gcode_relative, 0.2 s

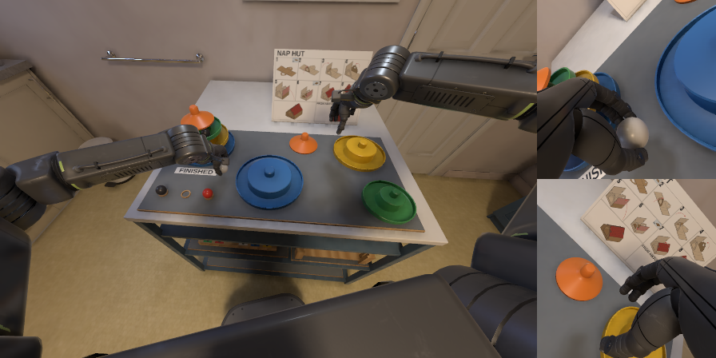R 541 -308 206, 0 1 -100, 98 -19 0, 50, tips 13 8 105, 20 71 106, 5 71 105, -8 34 56, -18 32 50. L 542 55 89, -1 1 -100, -94 34 1, 28, tips 13 -18 104, 20 -59 106, 5 -58 105, -8 -34 51, -18 -33 46. Base. Head -11 52. Camera 128 -16 526, 61 -12 -78, -20 -98 0

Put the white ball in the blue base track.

T1 G91 G1 X10.7 Y-42.3 Z-16.7 A-0.2 B-0.1 C-2.1 S49.9
T2 G91 G1 X5.3 Y-32.3 Z-13.2 A-0.3 B0.0 C-2.1 S13.0
T2 M100 (ring) 0.0 0.1 -0.9
T2 M100 (little) -0.3 -1.0 -0.8
